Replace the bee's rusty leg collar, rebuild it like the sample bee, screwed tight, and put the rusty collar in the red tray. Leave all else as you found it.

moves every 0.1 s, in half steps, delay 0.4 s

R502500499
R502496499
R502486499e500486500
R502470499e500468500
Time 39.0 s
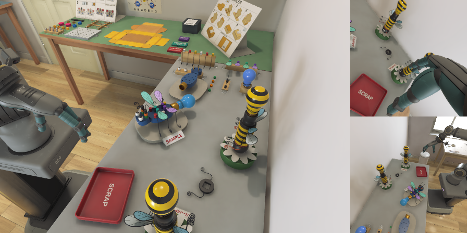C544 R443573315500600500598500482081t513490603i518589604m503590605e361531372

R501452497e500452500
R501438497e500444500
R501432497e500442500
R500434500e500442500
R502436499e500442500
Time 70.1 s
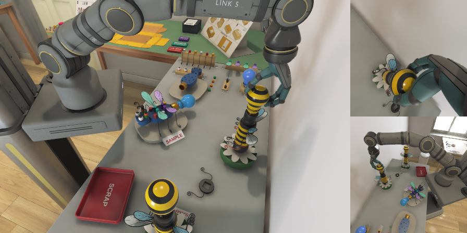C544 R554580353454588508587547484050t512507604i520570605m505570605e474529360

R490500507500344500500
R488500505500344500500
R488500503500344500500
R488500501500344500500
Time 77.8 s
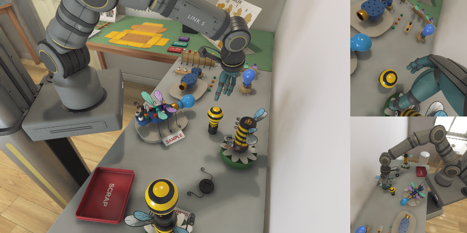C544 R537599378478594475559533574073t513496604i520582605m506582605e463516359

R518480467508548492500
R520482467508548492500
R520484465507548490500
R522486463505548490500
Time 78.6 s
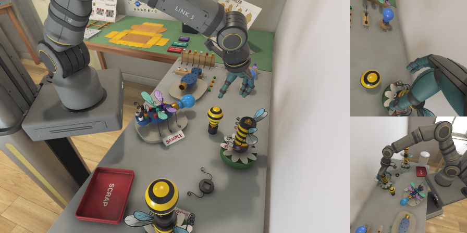C544 R543592369479598497591521536073t513496604i520582605m506582605e458512360

R526496457501548488500
R524500459501548488500
R522506463499550488500
R518512467499550488500
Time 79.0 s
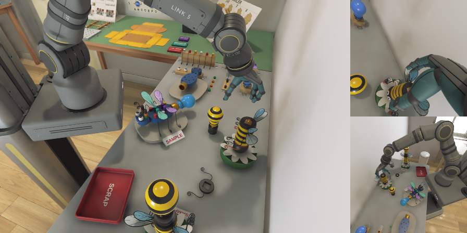C544 R546591364484599504598516514073t513496604i520582605m506582605e457510361

R515520473499548488500
R511526479499548488500
R507530486497544490500
R506528492498538492500
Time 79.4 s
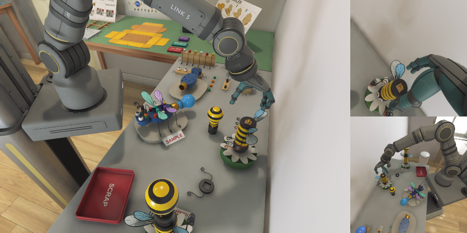C544 R551591356493599508598508484073t513496604i520582605m506582605e457510364

R502522498498528494500
hold
R500506500
hold
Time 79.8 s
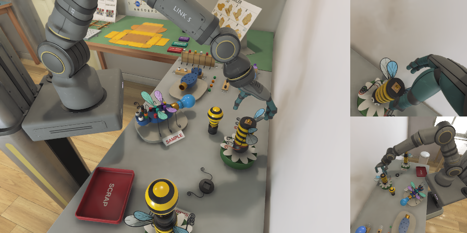C544 R553595353501600509591503459073t513496604i520582605m506582605e460510370

hold
hold
R500514496t500504500i500497500m500496500
R500532494i500499500m500498500
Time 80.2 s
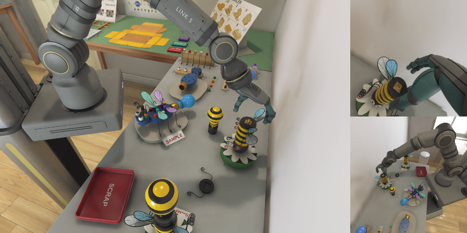C544 R553597353504600508587500451073t513496604i520582605m506582605e461511375

R500558494t500508501i499497500m500496500
R500576496t500502500i499500500m500499500
R500572500i500498500m500499501
R500558500
R498534500m500499500
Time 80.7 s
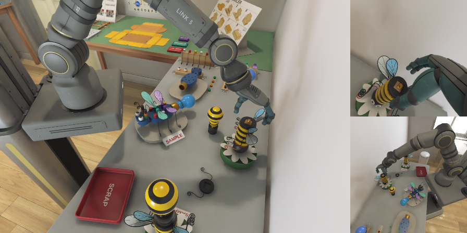C544 R553599353504600508587500451068t513499604i520580605m506580605e462512375

hold
R500506500
hold
hold
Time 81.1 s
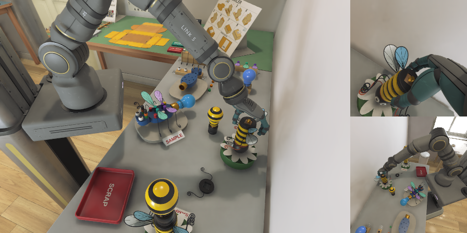C544 R553609352504600508587501451065t513502605i520579605m506579605e467516376

hold
Rt500506500i500495500m500494500
Rt500512500i500489500m500489500
Rt500512500i500489500m500488500
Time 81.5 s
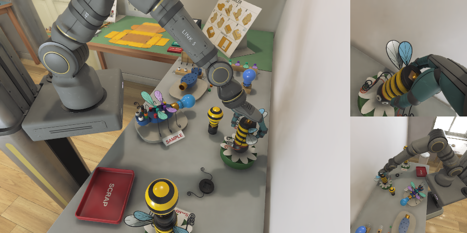C544 R553612352504600508587500451064t513501604i520578605m506578605e468517376

Rt500503500i500499500m500499500
Rt500506500i500499500m500499500
Rt500511499i499497500m500496499
Rt500512499i499495500
R502498498t501512499i499493500m499493499
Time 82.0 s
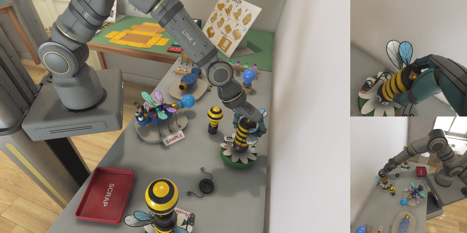C544 R553612352504600508587500451047t513510605i520569606m506569605e468517376

Ri500493499
Rt501512498m500493499
Rt501513498i500495499m500494499
hold
R500496500
R500488500
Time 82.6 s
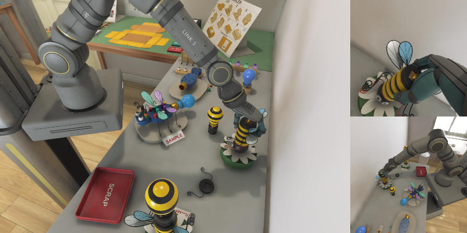C544 R553612352504600508587500451045t513511605i520568605m505568605e468517376

R500474500
R500458500
R500444498
R500436498
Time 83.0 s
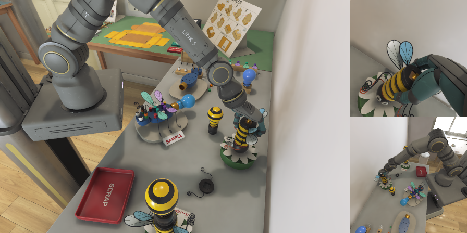C544 R553612352504600508587500451045t513511604i520568605m505568605e468517376

R500440498
R502452500
R502470500
hold
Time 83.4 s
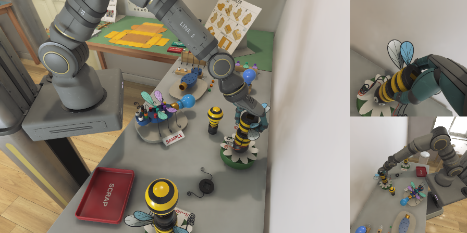C544 R553606352504600508587500451045t513511604i520568605m505568605e466514376

R500494500
hold
R500498500
hold
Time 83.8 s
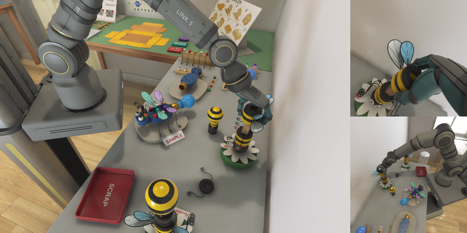C544 R553598352504600508587500451045t513511604i520568605m505568605e462511375

hold
R500492500
R500484502500502500500
R502474508500504500500
R505470518500508500500
R510480534500508500500
R515498549500510500500
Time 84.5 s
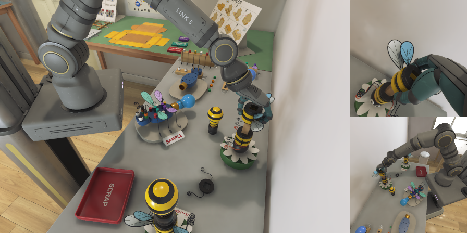C544 R553598352504600508587500451045t513511604i520568605m505568605e462511375

R519520567500510500500
R524538581500512500500
R529548593500512500500
R529552599500512500500e533542566
